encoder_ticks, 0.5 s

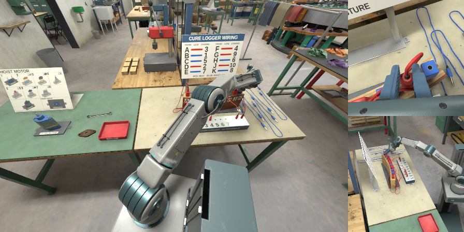R joints 114 59 -24 46 62 50 -63, -309 -737 186, 4 -71 -70, -100 -4 -2, 18. Torso joints 529. Base. Head -77 47. Camera -59 72 680, 15 -66 -73, -97 -22 0
3350,2725,1778,2569,2750,2620,1335,18,529,0,0,2048,1172,2583

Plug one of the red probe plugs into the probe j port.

3350,2725,1778,2567,2751,2619,1335,2,529,0,0,2048,1172,2583
